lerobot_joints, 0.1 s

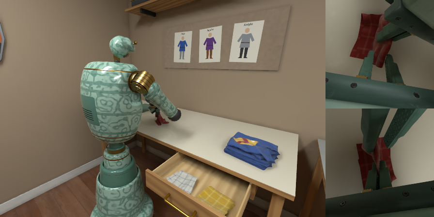R joints 48 15 -72 112 54 -118 47, 442 -2 874, 53 9 -85, 80 -39 46, 3. L joints 63 23 -63 89 112 -106 -24, 463 39 899, -17 -36 -92, -91 43 0, 24. Torso joints 332. Base. Camera -505 -884 1320, 72 63 -29, 66 -75 -1
{"right_j1.pos": 48.4, "right_j2.pos": 15.1, "right_j3.pos": -72.1, "right_j4.pos": 112.2, "right_j5.pos": 54.5, "right_j6.pos": -117.6, "right_j7.pos": 47.3, "right_grip.pos": 2, "left_j1.pos": 62.9, "left_j2.pos": 22.7, "left_j3.pos": -63.1, "left_j4.pos": 89.5, "left_j5.pos": 111.7, "left_j6.pos": -106.4, "left_j7.pos": -23.7, "left_grip.pos": 22, "t1.pos": 332.4, "forward.pos": 0.0, "left.pos": 0.0, "turn_left.pos": 0.0}

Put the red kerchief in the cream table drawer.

{"right_j1.pos": 48.6, "right_j2.pos": 14.6, "right_j3.pos": -70.0, "right_j4.pos": 111.7, "right_j5.pos": 59.2, "right_j6.pos": -119.2, "right_j7.pos": 47.7, "right_grip.pos": 0, "left_j1.pos": 63.8, "left_j2.pos": 23.6, "left_j3.pos": -62.3, "left_j4.pos": 88.5, "left_j5.pos": 114.2, "left_j6.pos": -107.2, "left_j7.pos": -24.8, "left_grip.pos": 28, "t1.pos": 332.5, "forward.pos": 0.0, "left.pos": 0.2, "turn_left.pos": 0.0}
